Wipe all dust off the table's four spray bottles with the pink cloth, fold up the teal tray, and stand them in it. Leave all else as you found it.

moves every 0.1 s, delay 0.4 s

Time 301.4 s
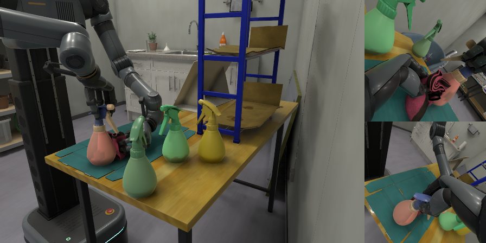C519 R433559440500600500520500598011t516531624i525559625m506558624r487556621e349483402 L446588445420523445442491581006t510473623i523453624m506448627r487454620e426540559

L485481505503492504500
L484480503502492505500
L492491503501494504500
L503514505500498501500
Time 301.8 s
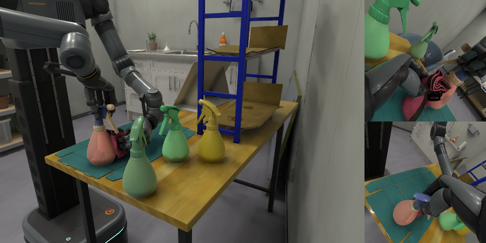C519 R433559440500600500520500598011t516531624i525559625m506558624r487556621e349483402 L446584444419524446443492582006t510473623i523453624m506448627r487454620e427540561

L508523505
hold
L502503500
hold
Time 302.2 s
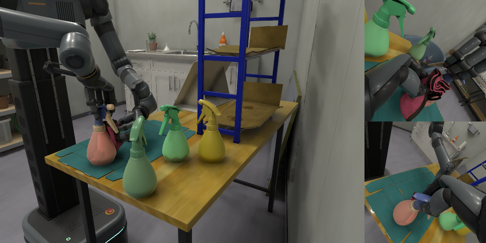C519 R433559440500600500520500598011t516531624i525559625m506558624r487556621e349483402 L441577446424521439435487575005t510473623i523453624m506448627r487454620e423541571

hold
R500500501 L506500505
R500496501500501500500 L513500510
R500495500500509500500 L515499512
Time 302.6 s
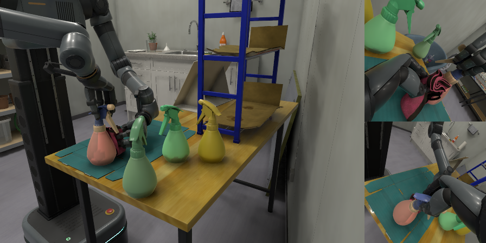C519 R433559440500600500520500598011t516531624i525559625m506558624r487556621e349483402 L443583447424521439435487575005t510473623i523453624m506448627r487454620e422541568

R500496500500519500500e485490496 L514499511
R498499499499532500500 L512501510500501500500
R498499498499541500500 L511502509
R498499499500542499500 L508502507
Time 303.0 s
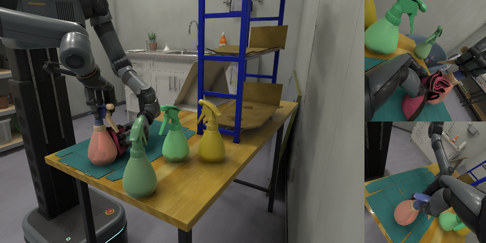C519 R433558440500600500523500597011t516531624i525559625m506558625r487556621e348482402 L447583450424521438435487575005t510473623i523453624m506449627r487454620e423541570

R499499500500540499500e472508501 L505504504
R499500502500538500500e469531505 L503505502500501500500
R498500501500540499500e469546511 L501504500
R498500500500539499500 L499503499
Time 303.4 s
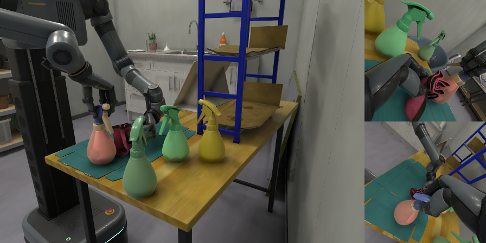C519 R433558439499600499567501574011t516531624i525559625m506558625r487556621e337476400 L452584454424521439436487576005t510473623i523453624m506449627r487454620e425540571

R499499499499532499500 L496502497
R500501499499521499500 L492503495
R501506499499510500500 L487504490
R500509500499503500500 L483505487
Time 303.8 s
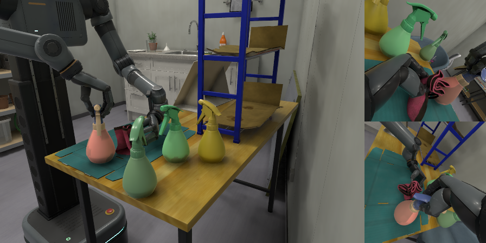C519 R432558440499600500595501533011t516531624i525559625m506558625r487556621e328487402 L453585455423521440436487576005t510473623i523453624m506449627r487454620e425540569

R499507499 L484505487
R499505500 L488504491
hold
hold
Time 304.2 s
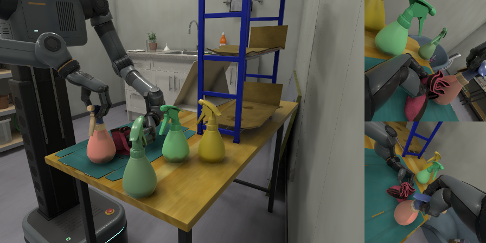C519 R432558439500600500600500500011t516531624i525559625m506558625r487556621e324497405 L450587452423521440436487576005t510473623i523453624m506449627r487454620e424540568

hold
hold
L500501498500501499500
L502503495499504498500
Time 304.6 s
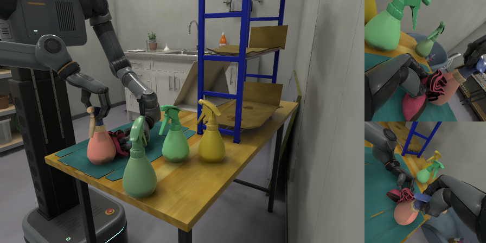C519 R432559439501600500600499499011t516531624i525559625m506558625r487556621e324497406 L445588448423522439436487576005t510473623i523453624m506449627r487454620e422541566

L502497493499504498500
L498483493
L492472493
L487466493
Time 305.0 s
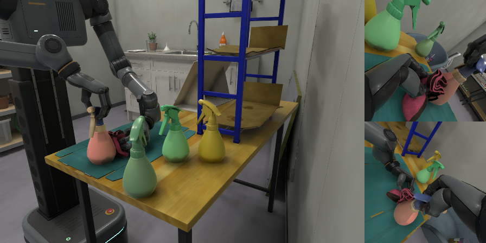C519 R432559439501600500600499499011t516531624i525559625m506558625r487556621e324497406 L445588448423522440437488577005t510473623i523453624m506449627r487454620e423541564

L487465493
L489466494500499501500
L492477498500497502500
L496497502501496503500
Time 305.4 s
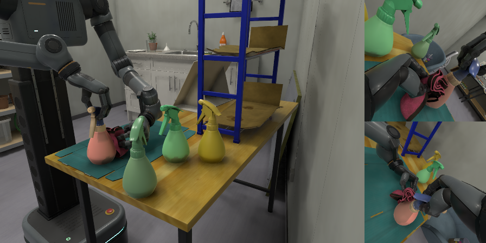C519 R432559439500600500600500499011t516531624i525559625m506558624r487556621e324497406 L444582446422523442439490579005t510473623i523453624m506449627r487454620e424541566

L498505503501495504500
L496496501501494504500
L496495501500495503500
L500511504500497502500
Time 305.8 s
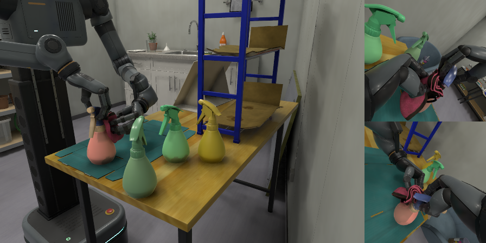C519 R432559439501600500600499499011t516531624i525559625m506558624r487556621e324497406 L440569445423523441437489577005t510473623i523453624m506449627r487454620e423540572

L504527507500498502500
L507536509
L507536508
L505535506
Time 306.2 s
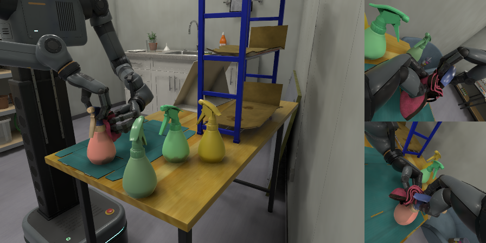C519 R432559439501600500600499499011t516531624i525559625m506558624r487556621e324497406 L439569446426520436433485573005t509473623i523453624m506448627r487454620e421541575

L500528504500499501500
L495515505500496502500
L491505506501493504500
L488502506500492505500
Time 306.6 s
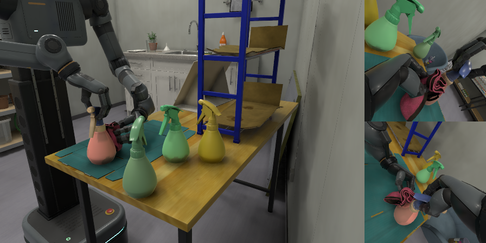C519 R432559439501600499600499499011t516531624i525559625m506558624r487556621e324497406 L441582449427519435432484572005t510473623i523453624m506448627r487454620e419542573

L489495503500494504500
L492482497500497502500
L495470490
L497465486
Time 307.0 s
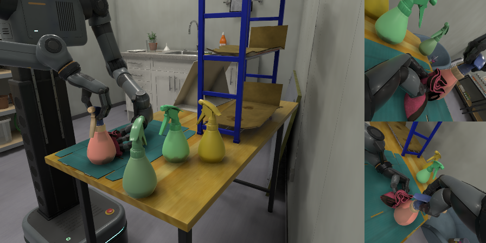C519 R432559439501600499600499499011t516531624i525558625m506558624r487556621e325497406 L441589452430517431429482568005t510472623i523453624m506448627r487454620e415543573

L498463485
L498464487
L499474491
L499497499499497502500
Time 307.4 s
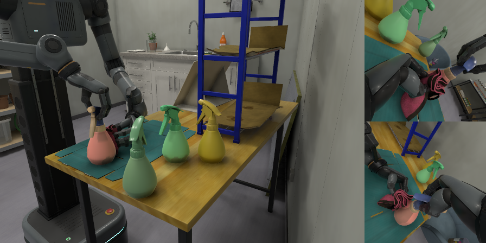C519 R432559439501600499600499499010t516531624i525558625m506558624r487556621e324497406 L438581451433515427426479564005t509473622i523453624m506449627r487454620e413542578

L498506503498495503500
L496496500498495503500
L495493500499496503500
L495511504499495503500
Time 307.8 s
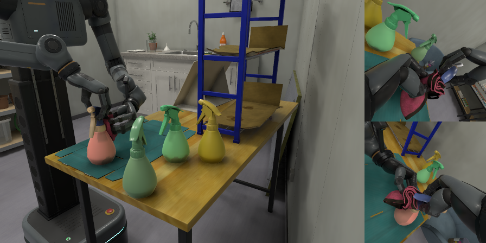C519 R432559439501600499600499499010t516531624i525558625m506558624r487556621e324497406 L437570448433515427426479564005t509472622i523453624m506448627r487454620e413542578

L496528509498495502500
L497535513499497501500
L497537511
L496536507
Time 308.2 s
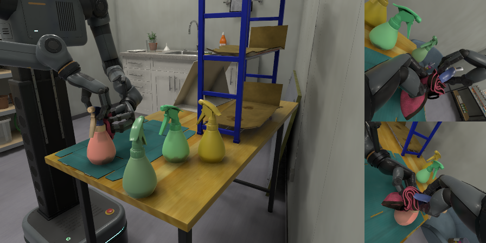C519 R432559439501600499600499499011t516531624i525558625m506558624r487556621e324497406 L435569448438510422422477559005t509472622i523453624m506448627r487454620e407543580

L499527502501502500500
L506513498502505498500
L510502495502506497500
L507499496501504498500
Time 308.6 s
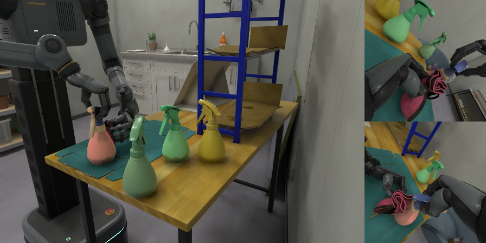C519 R432559439501600499600499499011t516531624i524558625m506558624r487556621e324497406 L434582453441508420420477556005t509472622i523453624m506449627r487454620e408542581

L503500498
hold
hold
hold
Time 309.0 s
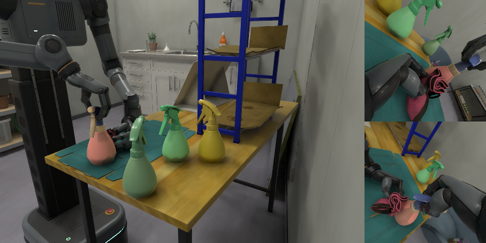C519 R432559439501600499600499499010t515531624i524558625m506558624r487557622e325497406 L436589454437511423423478560005t509472622i523453624m506449627r487454620e410543578

hold
R499500501 L506498505
R499496501501501501500 L511497511
R500495500500509500500 L513498514
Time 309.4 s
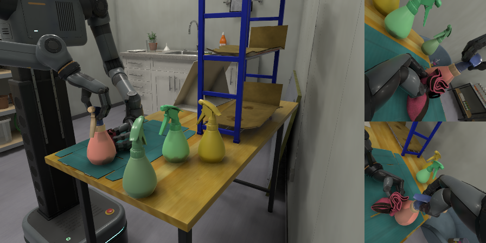C519 R432559439501600499600499499010t515531624i524558625m506558624r487557622e324497406 L436589454436511424424478561005t509472622i523453624m506449627r487454620e410543577

R500496500500519500500 L512498514
R499498501500531500500 L512498514
R499499501499540500500e514531514 L509498511
R499500501499544501500 L506498507500499500500
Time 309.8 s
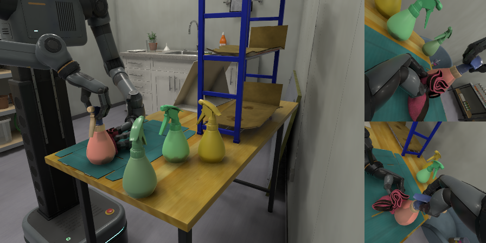C519 R432558439500600500600500497011t516531624i524558625m506558625r487557621e324498406 L439588456436511424424478561005t509472622i523453624m506448627r487454620e411542580

R499500501499546501500 L502498503
R499500501499546500500 L499499500500498501500
R499500502499543500500e534528525 L497500498
R499500502499535501500 L496500497
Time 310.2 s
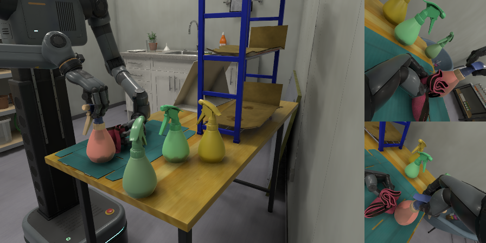C519 R432557439500600500587500450011t516531624i524558625m506558625r487557621e329510411 L443587462436512424424478561005t509472622i523453624m506448627r487454620e412541583

R500501501499526501500 L495501494
R500504500500514501500 L490502488
R500507500500505501500 L486502483
R500506500 L486502483
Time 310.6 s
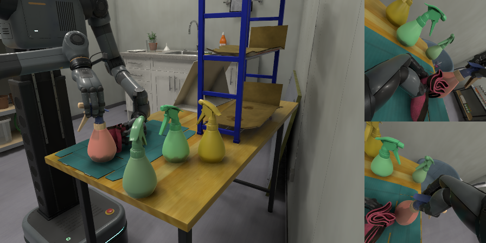C519 R431557440501600501545500411011t516531624i524558625m506558625r487557621e339521419 L443587462438511423422478559005t509472622i523453624m506448627r487454620e411541583

R500504501 L489502487
R500504501 L493501492
L496500495
hold
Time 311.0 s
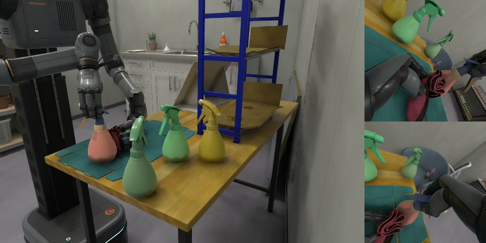C519 R431559440500600500521500402011t516531624i524558625m506558625r487557621e345525425 L438588456438511423423478559005t509472622i523453624m506448627r487454620e410542579

hold
L497500497
L493502498499497502500
L491501500498495503500
